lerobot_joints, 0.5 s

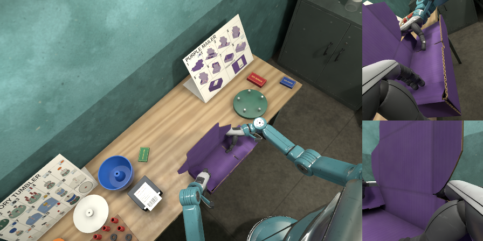R joints 43 4 3 53 81 -64 -43, 621 -85 827, -1 82 -58, 84 32 45, 68, tips 24 8 124, 21 93 126, 4 89 126. L joints 55 29 -43 89 68 -74 -21, 537 116 851, -9 -3 -100, -49 87 2, 78, tips 15 -4 126, 21 -94 126, 4 -98 125. Torso joints 262. Base. Camera 327 288 2067, 39 -24 -89, -69 -71 -11
{"right_j1.pos": 42.9, "right_j2.pos": 3.9, "right_j3.pos": 2.7, "right_j4.pos": 53.5, "right_j5.pos": 80.9, "right_j6.pos": -63.9, "right_j7.pos": -43.5, "right_grip.pos": 71, "right_thumb_x.pos": 23.6, "right_thumb_y.pos": 8.2, "right_thumb_z.pos": 124.5, "right_index_x.pos": 21.0, "right_index_y.pos": 92.7, "right_index_z.pos": 125.6, "right_middle_x.pos": 4.3, "right_middle_y.pos": 89.1, "right_middle_z.pos": 125.5, "left_j1.pos": 55.2, "left_j2.pos": 29.4, "left_j3.pos": -43.4, "left_j4.pos": 89.2, "left_j5.pos": 68.3, "left_j6.pos": -74.3, "left_j7.pos": -20.9, "left_grip.pos": 81, "left_thumb_x.pos": 15.3, "left_thumb_y.pos": -3.5, "left_thumb_z.pos": 125.6, "left_index_x.pos": 21.0, "left_index_y.pos": -94.4, "left_index_z.pos": 126.2, "left_middle_x.pos": 4.4, "left_middle_y.pos": -98.1, "left_middle_z.pos": 125.3, "t1.pos": 262.5, "forward.pos": 0.0, "left.pos": 0.0, "turn_left.pos": 0.0}

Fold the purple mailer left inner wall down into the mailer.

{"right_j1.pos": 42.8, "right_j2.pos": 3.7, "right_j3.pos": 2.8, "right_j4.pos": 52.2, "right_j5.pos": 81.0, "right_j6.pos": -63.7, "right_j7.pos": -44.9, "right_grip.pos": 75, "right_thumb_x.pos": 15.4, "right_thumb_y.pos": 4.6, "right_thumb_z.pos": 124.1, "right_index_x.pos": 21.1, "right_index_y.pos": 91.8, "right_index_z.pos": 125.8, "right_middle_x.pos": 4.3, "right_middle_y.pos": 88.8, "right_middle_z.pos": 125.5, "left_j1.pos": 52.9, "left_j2.pos": 30.4, "left_j3.pos": -43.2, "left_j4.pos": 89.8, "left_j5.pos": 68.9, "left_j6.pos": -65.5, "left_j7.pos": -40.2, "left_grip.pos": 79, "left_thumb_x.pos": 15.4, "left_thumb_y.pos": -4.9, "left_thumb_z.pos": 125.5, "left_index_x.pos": 21.0, "left_index_y.pos": -92.6, "left_index_z.pos": 126.1, "left_middle_x.pos": 4.3, "left_middle_y.pos": -96.2, "left_middle_z.pos": 125.3, "t1.pos": 262.0, "forward.pos": -0.1, "left.pos": 0.0, "turn_left.pos": 0.0}
